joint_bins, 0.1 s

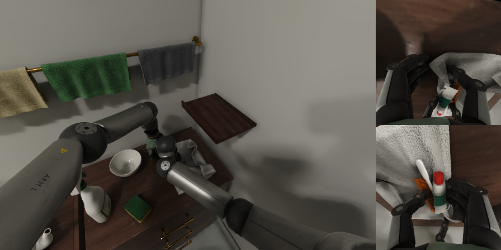R joints 31 -3 -50 79 53 -102 -106, 572 -3 30, 20 -8 -98, -19 97 -12, 37, tips 0 -28 145, 23 27 147, 0 27 147, -23 26 147. L joints 82 -1 -116 34 -62 18 -117, 684 68 26, 5 -9 -99, 35 -93 10, 41, tips 0 30 145, 23 -28 146, 0 -28 146, -23 -29 146. Torso joints 773. Base. Head -8 42. Camera 139 -11 706, 73 -10 -67, -14 -99 0

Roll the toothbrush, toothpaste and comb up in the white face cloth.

126 127 132 129 128 129 126 54 128 129 128 128 127 128 128 127 128 128 126 128 128 128 128 128 128 128 128 66 128 127 128 128 128 128 128 128 128 128 129 128 128 128 128 128 128 128
